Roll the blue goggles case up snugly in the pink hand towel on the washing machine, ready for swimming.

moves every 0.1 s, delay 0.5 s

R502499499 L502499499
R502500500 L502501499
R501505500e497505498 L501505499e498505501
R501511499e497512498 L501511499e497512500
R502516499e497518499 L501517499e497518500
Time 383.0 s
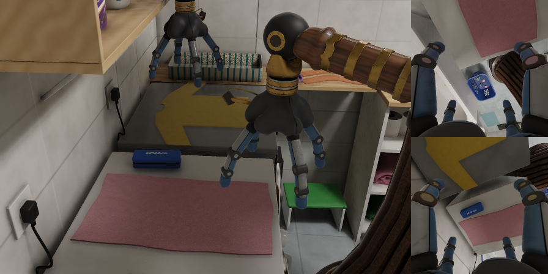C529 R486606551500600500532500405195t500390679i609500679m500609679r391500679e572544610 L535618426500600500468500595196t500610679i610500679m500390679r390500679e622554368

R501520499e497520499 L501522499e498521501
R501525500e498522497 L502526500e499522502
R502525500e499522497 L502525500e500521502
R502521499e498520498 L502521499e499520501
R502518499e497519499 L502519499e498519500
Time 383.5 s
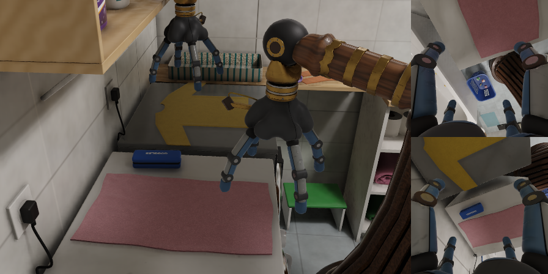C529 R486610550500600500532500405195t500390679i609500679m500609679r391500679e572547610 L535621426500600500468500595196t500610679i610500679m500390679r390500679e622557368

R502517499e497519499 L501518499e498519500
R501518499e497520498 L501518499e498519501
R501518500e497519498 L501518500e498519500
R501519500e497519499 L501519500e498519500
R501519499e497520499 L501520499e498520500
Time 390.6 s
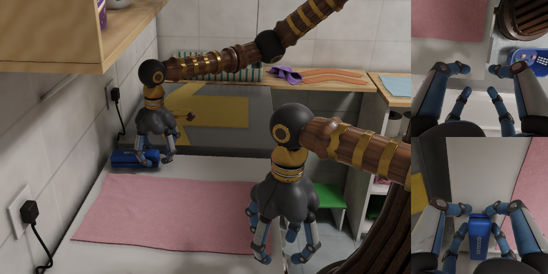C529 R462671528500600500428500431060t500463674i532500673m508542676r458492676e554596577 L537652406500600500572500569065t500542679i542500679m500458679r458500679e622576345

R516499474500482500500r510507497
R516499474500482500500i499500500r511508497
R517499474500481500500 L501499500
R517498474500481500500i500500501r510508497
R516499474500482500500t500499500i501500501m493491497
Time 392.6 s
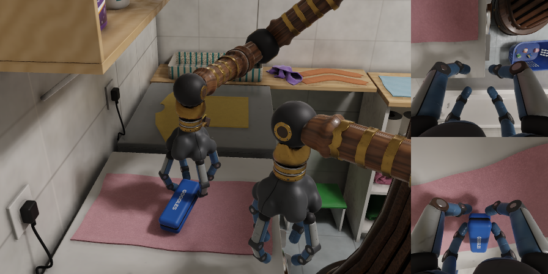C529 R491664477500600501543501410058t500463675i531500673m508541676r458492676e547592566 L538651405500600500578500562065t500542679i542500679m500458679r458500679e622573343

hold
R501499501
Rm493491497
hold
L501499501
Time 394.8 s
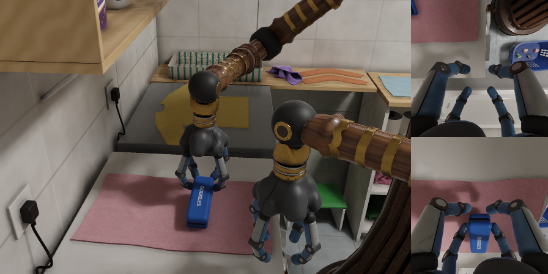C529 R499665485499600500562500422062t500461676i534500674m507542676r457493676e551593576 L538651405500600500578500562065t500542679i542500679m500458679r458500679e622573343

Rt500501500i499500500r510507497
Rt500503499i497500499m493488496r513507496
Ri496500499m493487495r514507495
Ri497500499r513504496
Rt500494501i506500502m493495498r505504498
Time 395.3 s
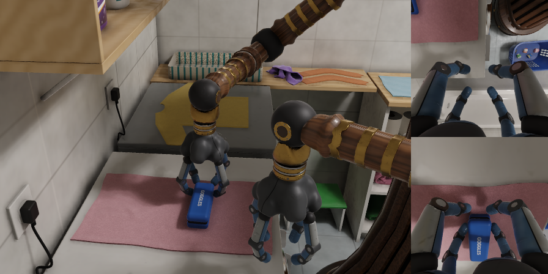C529 R499671486500600500562500421061t500461675i534500673m507542676r457493676e552594576 L538651405500600500578500562065t500542679i542500679m500458679r458500679e622573343

R501498501t500481504i522500505m492511502r489504502
R501497501t500474505i532500506m493522503r479505503
R501495501t500479503i527500504m496523503r478505502
R501486500m498517501r484505501
R501475500t500496500m499507500r494504500
R501470500m499501500
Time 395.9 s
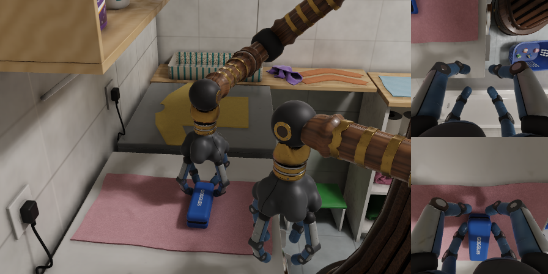C529 R499671486500600500562500422062t500460675i534500674m507542676r457492676e552594576 L538651405500600500578500562065t500542679i542500679m500458679r458500679e622573343

R500472501
R500482501
hold
hold
hold
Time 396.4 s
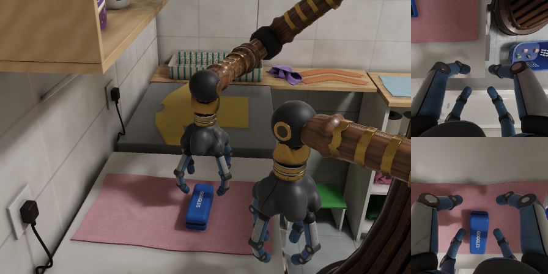C529 R499663486499600500562500422110t500436679i564500679m500566679r435500679e551593577 L538651405500600500578500562065t500542679i542500679m500458679r458500679e622573343

R521501502t500503500i497500500m500497500r503500500 L503503510
R541503504t500508500i492500500m500492500r508500500 L504506519
R549504505t500512500i488500500m500488500r512500500 L505507523
R547504505t500512500i488500500m500488500r512500500e519511511 L505507522
R547504505t500512500i488500500m500488500r512500500 L505508523
R547504504t500511500i488500500m500488500r512500500 L505508522
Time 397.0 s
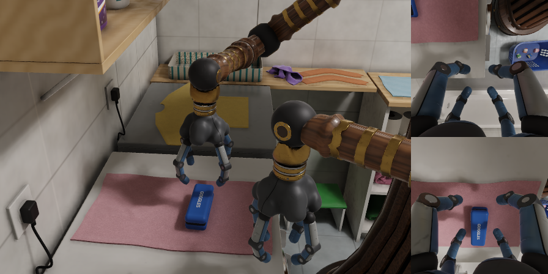C529 R500657486499600500562500421110t500436679i564500679m500565679r435500679e551592579 L538651405500600500578500562065t500542679i542500679m500458679r458500679e621573344

R547505504t500505500i495500500m500495500r506500500 L505508522
R547505504t500504500i495500500m500495500r505500500 L505508522e491506510
R548504504t500502499i497500499m500497499r503500499 L505508522e490505510
R544503505t500506498i492500497m500492497r508500497 L504508522
R527502503t500501500i499500500m500498500r501500500 L505508522
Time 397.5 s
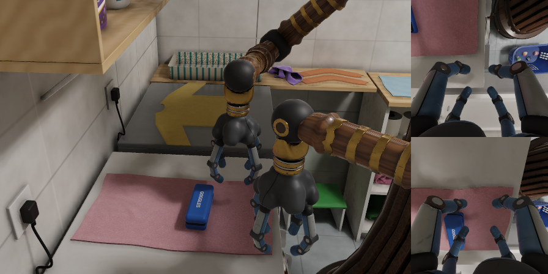C529 R523659488499600500562501421081t500450679i551500679m500552679r448500679e561598585 L540655416500600500578500562065t500542679i542500679m500458679r458500679e619577348

R510501501t500503499i495500499m500495499r505500499 L505507520
Rt500497502i503500502m500502502r498500502 L503504513
Rt500498501i502500501
L501500500
Rm500501500
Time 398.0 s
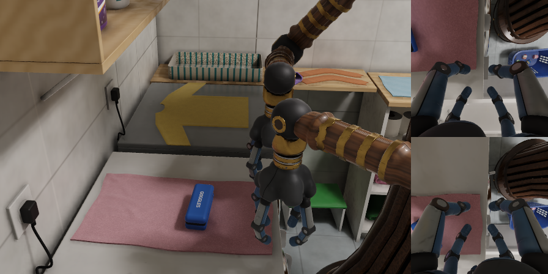C529 R549662490499600500562501421061t500460678i540500677m500541677r459500677e573603592 L542660429500600500578500562065t500542679i542500679m500458679r458500679e614582355

hold
R501499500
R500504501t500506500i495500500m500495500r505500500 L500504501t500494500i495500500m500505500r505500500
R498514501 L499513501
R496520502i495500500m500495500r505500500 L498520502t500494500i495500500m500505500r505500500e498505506
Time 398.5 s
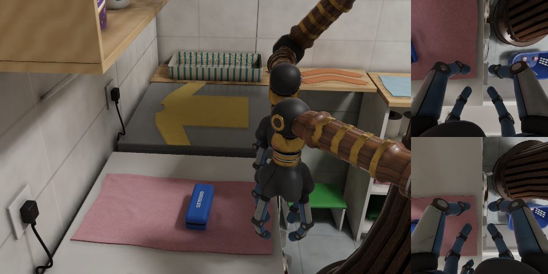C529 R550662490499600500562500421064t500458679i542500679m500542679r458500679e573603591 L543662434500600500578500562065t500542679i542500679m500458679r458500679e613584357

R496521503t500506500i495500500m500495500r506500500 L497522502t500494500i495500500m500505500r505500500e497505506
R497520502t500505500i495500500m500495500r505500500 L498519501t500495500i495500500m500505500r505500500
R499517501t500505500i495500500m500495500r506500500 L500516500t500494500i495500500m500505500r505500500
R500511500t500506500i495500500m500495500r506500500 L501511500t500494500i494500500m500506500r505500500
R500504499t500505500i495500500m500495500r506500500 L500505501t500495500i494500500m500506500r505500500
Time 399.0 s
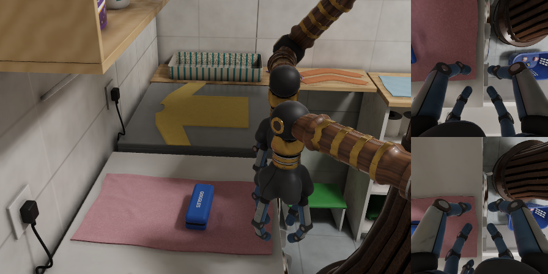C529 R549665491500600500562500422057t500462679i539500679m500539679r461500679e573603592 L543664434500600500578500562057t500538679i539500679m500461679r461500679e613585358

R500501499t500505500i495500500m500495500r506500500 L499501502t500494500i494500500m500506500r505500500
R499501499t500505500i495500500m500495500r506500500 L499501502t500494500i494500500m500506500r506500500
R499501499t500505500i495500500m500495500r506500500 L500500502t500494500i494500500m500506500r506500500
R499501499t500505500i495500500m500494500r506500500 L500500502t500494500i494500500m500506500r506500500
R499501499t500505500i494500500m500494500r506499500 L500501502t500494500i494500500m500506500r506500500
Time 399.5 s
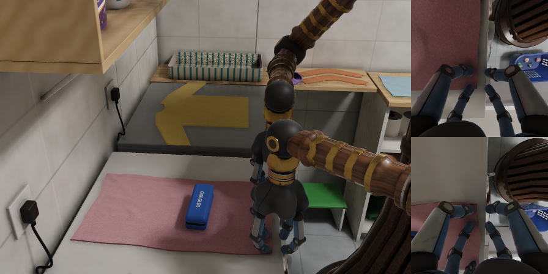C529 R547675491499600500562500422041t500471679i531500679m500531679r470500679e574604592 L541675435500600500578500562040t500528679i531500679m500469679r469500679e613588361

R500501499t500505500i494500500m500494500r506499500 L500501502t500494500i493500500m500506500r506500500
R500501499t500505500i494500500m500494500r506499500 L500500501t500494499i493499499m500506499r506500499
R499501499t500505500i494500500m500494500r507499500 L499501501t500494499i493499499m500506499r506500499
R499501499t500505500i494500500m500494500r501499499 L499501502t500495500i492499499m500506500r506500500
R499501499t500506500i494500500m500494500 Lt500496500i498499499m501506500r505500500
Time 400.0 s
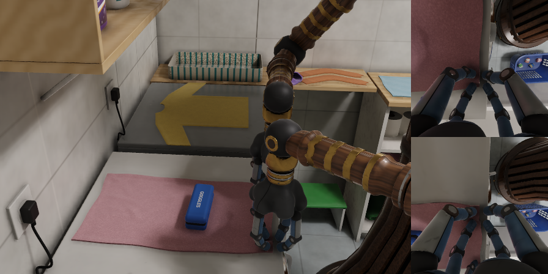C529 R546675490499600500562500421027t500478679i525500679m500525679r476501679e574604591 L540675436500600500578500562024t500520679i525500680m500476679r476500679e612588361

R500501499t500506500i494500499m500493499 L500501501t500495500m502506499r505500500
R500501498t500506500i493500499m500493499 L499501501t500494500m501507499r506500500
R500501499i493500499m500493499 L499501502t500494499m501503499r507500499
Rt500501499i493500499m500491500 Lt500493500m501502499r508500499
R500502500i490500500m500490500 Lt500495498i499499500m501504498r510500500
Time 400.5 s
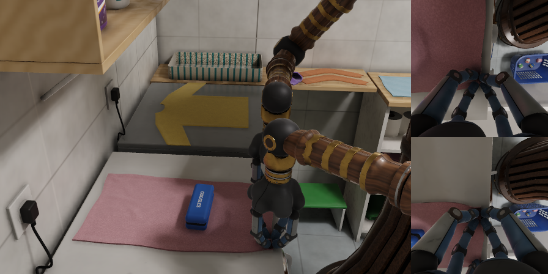C529 R545675490499600500562500421010t500486679i516500680m500516680r483501679e573604590 L539674437500600500578500562008t500511679i517501680m498484680r485500679e611588362

Ri489500499m500496497 L501501500t500487492i486499493m501517491r518500490
Rt500507496i487501495m500490494r505500497 Lt500478485i475499485m500529482r529500479
Rt500516491i479500483m501477485r517500490 Lt500472481i467499477m500537474r536501469
Rt500523486i468500474m502466477r528500483 Li468499478m500535475r536501471
R501502500t500525484i464500469m503463473r530500480
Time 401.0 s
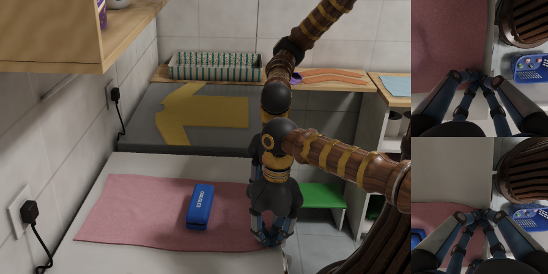C529 R545674489499600500562500422002t500489680i512500681m500511682r481501679e573604589 L539674437500600500578500562003t500508682i518501679m500486680r488500682e610588363

R506497499i465500471 L506496500i472497480r535502473
R513492499i465499473 L513491499
R519488498 L519487497e509495489
R523486498r528499481e506503499 L523486497
R526486497 L526487498
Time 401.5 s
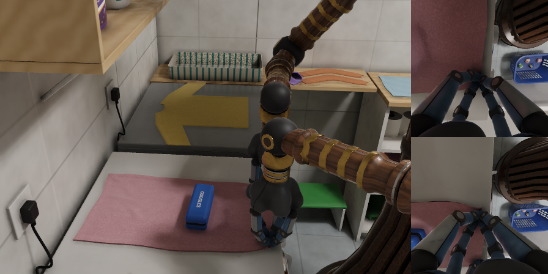C529 R544674489500600500562500422000t500490679i509500682m497508681r484500677e573604589 L539675437500600500578500562000t500507681i513503677m500488679r490498681e610588363

R527487497 L527487498
R527487497 L527487497
R526488497 L526487497
R518492498 L518492498500501499500
L507497499
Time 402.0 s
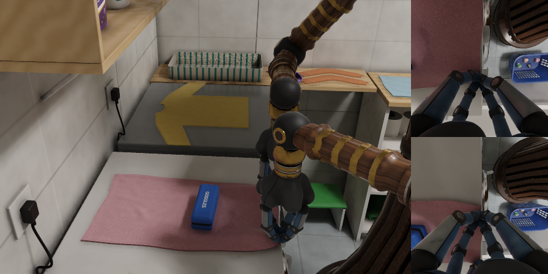C529 R553669488499600500562500421000t500490679i509501681m497507681r484501677e575606590 L547669436499600500578500562000t500507681i512503677m500488680r490498681e617587357

L502500500500500499500
R500500501
hold
hold
R502499500
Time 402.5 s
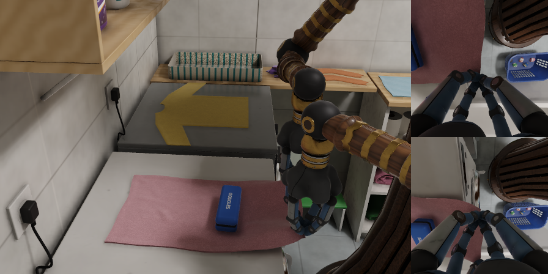C529 R564664487499600500562500421000t500490679i509501681m497507681r484501677e576606589 L559664435499600500578500562000t500507681i512503677m500488680r490498681e623587353

hold
R501500501
R501500501
hold
hold
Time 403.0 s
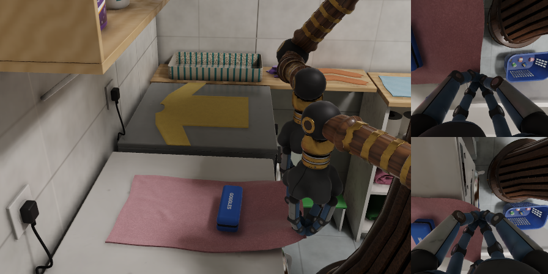C529 R564664487500600500562500421000t500490679i509501681m497507681r484501677e576606589 L559664435500600500578500562000t500507681i512503677m500488680r490498681e623587353

hold
R490488502 L489487502e487493502
R477476503e474483501 L476476503e476489504
R470474504e457469504 L469474504e472489507
R467478504e453462506 L467478504e473490509
R465482504e461464506 L464482504e471489511
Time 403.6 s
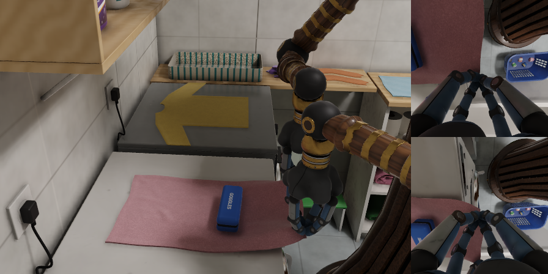C529 R565664487500600500562500422000t500490679i509501681m497507681r484501677e576606589 L559664435500600500578500562000t500507681i512503677m500488680r490498681e623587353

R462486504e475474504 L462486505e471489514
R460492505e485484502 L461492506e471491516
R459497506 L460496505e472491517
R460502505 L460502504e473492519
R462506504 L461506504e475493520
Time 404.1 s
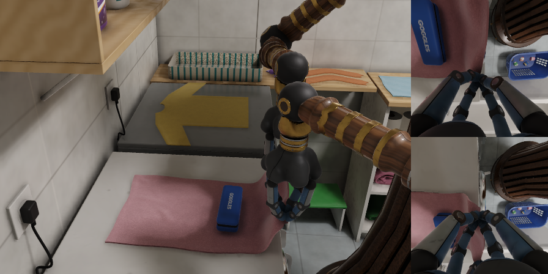C529 R550653488499600500562501422000t500490679i509501681m497507681r484501677e562595591 L544653437501600500578499562000t500507681i512504677m500488680r490498681e612582356

R465511504 L464511504e478496520
R469513504 L468513503e481497520
R474514504 L473514502
R478514503 L478515501
R482515502 L482516501
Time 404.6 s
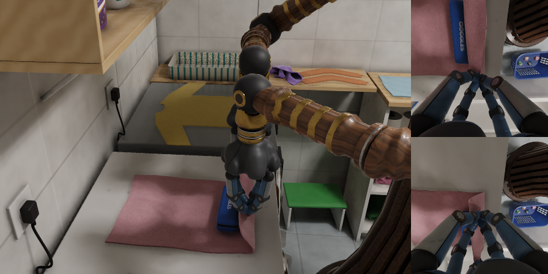C529 R528651491500600500562500422000t500490679i509501681m497507681r484501677e552585592 L522651439501600500578499562000t500507681i512504677m500488680r490498681e597577365

R485514501 L485515501
R492508501 L492509500
R499502500
hold
hold
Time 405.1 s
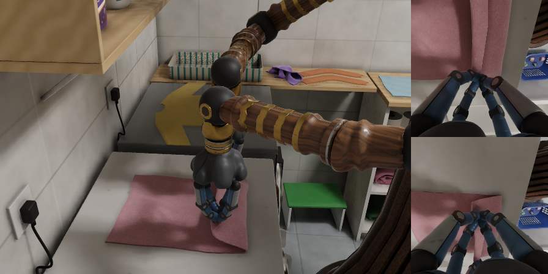C529 R512659493500600500562500422000t500490679i509501681m497507681r484501677e550584591 L506659441501600500578499562000t500507681i512504677m500488680r490498681e587575375

L502500500
hold
R500500499
L501500499
hold
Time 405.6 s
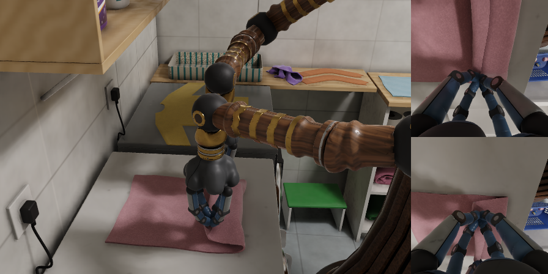C529 R509663493500600500562500422000t500490679i509501681m497507681r484501677e549584590 L503662442500600500578500562000t500507681i512504677m500488680r490498681e585576379

hold
hold
R499497500t500515490i474499480m503474481r520499487 L499498499t500479486i478496485m500529480r529502478
R496495501t500481503i514499500m503514502r484499503 L497496499t500503496i503496496m500499496r502502492
R495495501t500441505i565499504m503561505r448499506 L495495499t500533499i528496502m500466502r466502500
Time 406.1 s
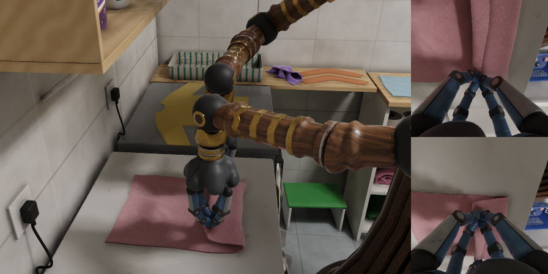C529 R509663493500600500562500422000t500490679i509501681m497507681r484501677e549584589 L503663442500600500578500562000t500507681i512504677m500488680r490498681e585576379

R496494501t500420500i576499501m503580500r429500502 L495493499t500547501i535496503m500460500r461501500
R496485502t500439496i559500499m501564498r441500500 L496483498t500540500i535498503m500462500r458500501e493490500
R497475501i534500493m500538493r466500496 L497474495t500521498i524500501m500478498r476500499e493486495
R499475497m500518495 L500473487t500506498i512500500m500491499r489500499
R503481490500500501500m500509498 L505478479r496500501
R506489480501500502500i504500499m500503499 L511484468r499500501
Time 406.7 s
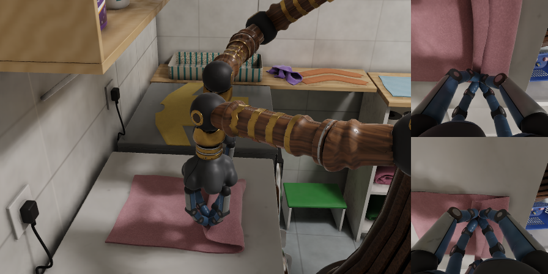C529 R507661494500600500562500422030t500471683i523500682m499520682r471500680e549583589 L501662442500600500579500562011t500514678i517502675m500483678r486500677e584575380

R509495473501500504500 L517490459e519497472
R512500468501500504500 L519493454m500500501e523497470
R513501467501500504500 L520493453e525498471
R513502467500500505500 L520494453e526498473
R513502467500500505500 L520494453e526497474
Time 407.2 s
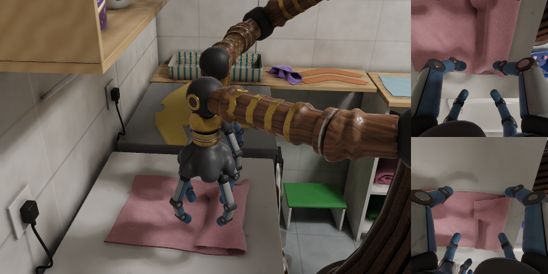C529 R506651492498600500562501421160t500410679i589500679m500590679r411500679e545580588 L500650435500600500579500562090t500555679i554500678m500446678r445500679e586570371

R514502467500500504500 L520493453e526496476
R512502469500500504500 L520493452e526495477
R507500481 L519493453e526494479
R504499494 L518494457e524495482
R501499501 L512496475
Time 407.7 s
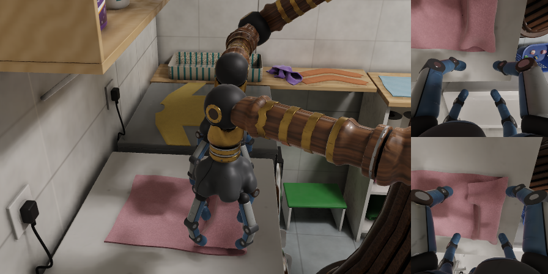C529 R511651476491600501561506421159t500410679i590500679m500589679r411500679e541582577 L509646412499600501579500562090t500555679i554500678m500445679r445500679e598570357

L505498493
hold
hold
hold
hold
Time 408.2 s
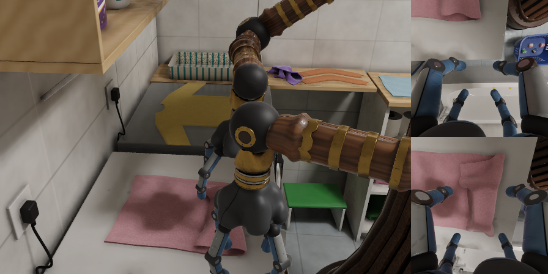C529 R515652463486599502561510421160t500410679i590500679m500589679r411500679e539583566 L520643385499600501578500562090t500555679i554500678m500445679r445500679e616567343

L501498501
R501499502 L500498501
L500498501
hold
hold
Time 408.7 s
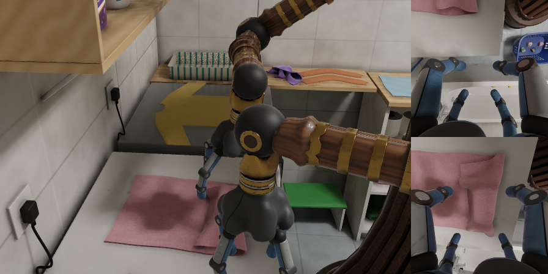C529 R515652464486599502561510421160t500410679i590500679m500589679r411500679e539583566 L520643384500600500579500562090t500555679i554500678m500445679r445500679e616567343

hold
R502509500t500508500i494500500m500494500r505500500
R503519500t500513500i489500500m500489500r510500500
R504524501t500513500i488500500m500488500r511500500
R503523501i488500500m500488500r511500500
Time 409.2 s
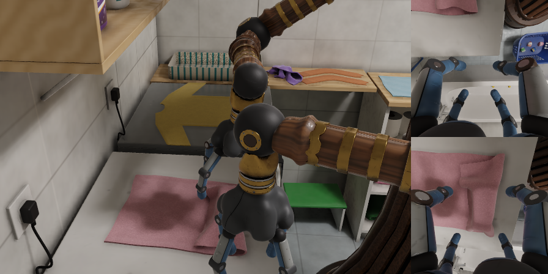C529 R515652464486599502561510421160t500410679i590500679m500589679r411500679e539583566 L520642384500600500578500562090t500555679i554500678m500445679r445500679e616567343

R503523501500500501500i488500500m500488500r511500500
R503522501t500502500i488500500m500488500r512500500
R503513501t500505500i488500500m500488500r512500500
R501504501t500507500i488500500m500488500r512500500
R501501501t500511500i488500500m500488500r512500500
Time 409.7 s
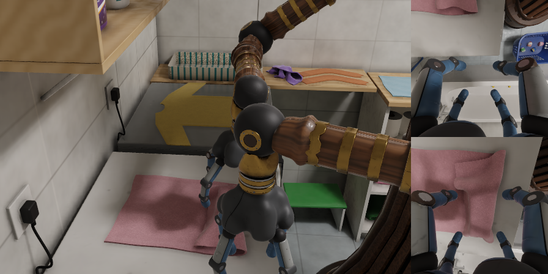C529 R516660464487599502561510421136t500423679i579500679m500579679r420500679e541586566 L520643384500600500578500562090t500555679i554500678m500445679r445500679e616567343

Rt500512500i488500500m500488500r512500500
R501500501t500512500i488500500m500488500r513500500
R501501501t500512500i488500500m500488500r513500500
Rt500512500i494500500m499489500r505501499
R501501501t500501500i497499499m498497499r504502499
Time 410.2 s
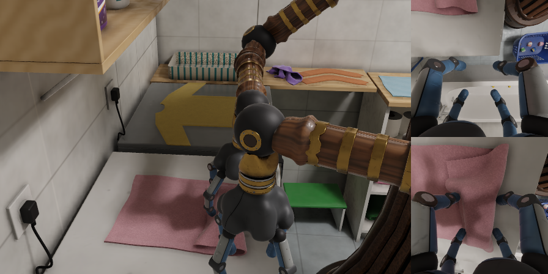C529 R516668464486599502561510421112t500430679i562500679m500561679r437500679e544589565 L520642384500600500578500562090t500555679i554500678m500445679r445500679e616567343

R500502501t500507498i488498497m498489497r513503497
Rt500511496i480498494m498481494r520503494
R501502501t500515496i476498493m497477493r525503493
R501502501500500499500
R498500502499500492500m495480494r521505494
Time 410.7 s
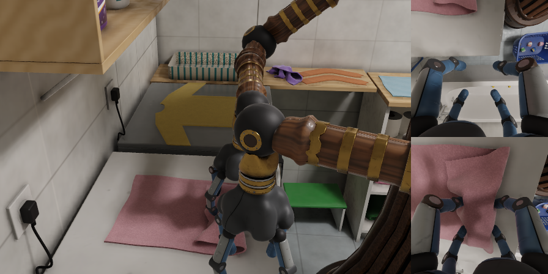C529 R517668464486599502561510421090t500443680i553502680m502553680r445497680e544589565 L520642384500600500578500562090t500555679i554500678m500445679r445500679e616567343

R495498502498500485500
R492497502498500481500i481493494
R493496501498500481500t500512497e491492489
R493495501497500481500
R493495502497500481500
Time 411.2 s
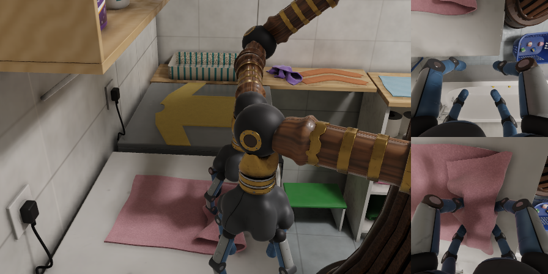C529 R516669464491600502562507422082t500446678i548507678m506548678r450493678e544589565 L520642384500600500578500562090t500555679i554500678m500445679r445500679e616567343

R493497502498500481500t500512497
R493498502498500481500i481492494
R493499502497500481500
R493499502498500481500m494482494r519508494
R493499501498500482500
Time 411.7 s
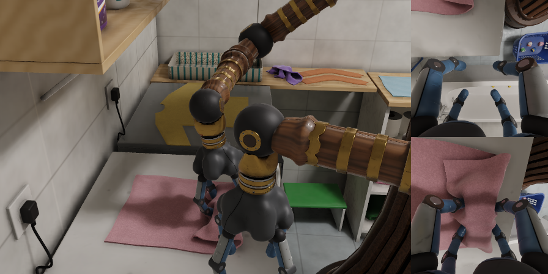C529 R513667464527596497560481422080t500446678i547508678m506547678r451492678e540586560 L520643384500600500578500562090t500555679i554500678m500445679r445500679e616567343

R494499501498500484500
R497499501499500489500
hold
Rr519509495
hold
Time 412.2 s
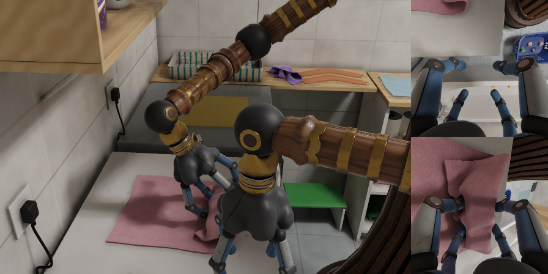C529 R510667464557582494550460423080t500447678i548508678m506546678r451492678e537584548 L520642384500600500578500562090t500555679i554500678m500445679r445500679e616567343

R501499502
Rt500512497
hold
R501499502
R501499502
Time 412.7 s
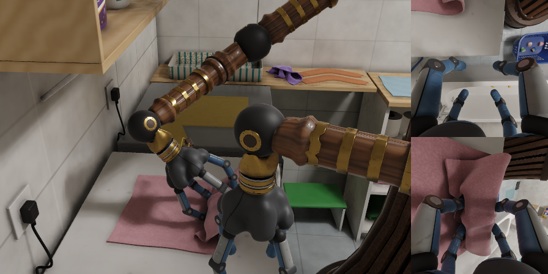C529 R509666464567574493544452424080t500447678i548508678m507546678r451491678e535581538 L520642384500600500578500562090t500555679i554500678m500445679r445500679e616567343

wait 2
Rt500487502i500495501m495499501r494505501
Rt500488502r492505502
Rt500488501i499495500
Rt500488501i499495500m495498500r493505501
Rt500488500i499495500r495506500
Rt500488500i499496500r495506500
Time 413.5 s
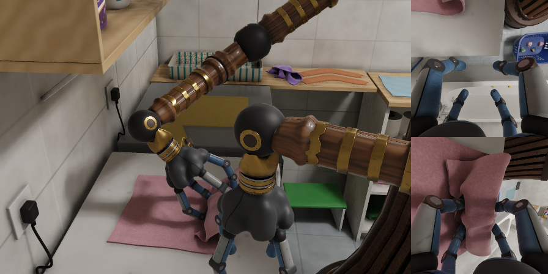C529 R509666465567574493544453424080t500447678i548508678m507546678r451491678e535581538 L520642384500600500578500562090t500555679i554500678m500445679r445500679e616567343

Rt500490500r495505500
Rt500489499r495503500
Rr495502500
Rt500491499r495502500
Rr495501500
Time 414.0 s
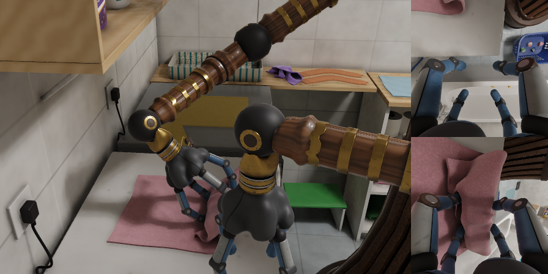C529 R509666465567574493544453424096t500431680i548502679m503547679r440495680e535581538 L520642384500600500578500562090t500555679i554500678m500445679r445500679e616567343

Rr495501499
Rr495501499
R501501502499500501500r494501499
R498497502500500508500
R495493503501501515500e498499528
